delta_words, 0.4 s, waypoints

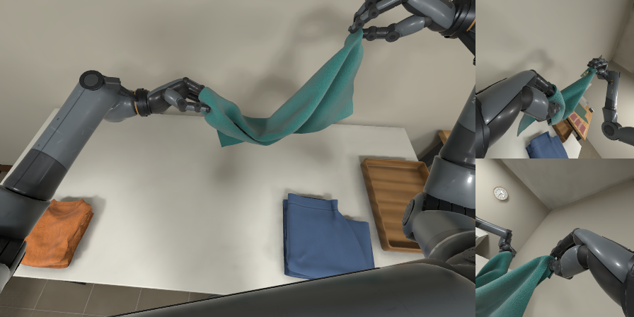R 237 234 452, -73 64 25, -61 -77 20, 0, tips 19 45 121, 25 61 126, 6 55 124, -13 51 121. L -73 383 405, 88 16 -46, -47 7 -88, 0, tips 16 -43 121, 24 -56 124, 6 -55 123, -13 -52 121. Base. Head -9 56. Camera 1670, 0 83 56, 100 0 0

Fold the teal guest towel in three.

R right 1 down 46 cw 2 tipright 1t503525486i498475490m500491495r500500500 L left 5 up 17 away 9 tipaway 3 cw 1 tipleft 10t505473486i499517492m500507497r500500500 B500500500 E500499
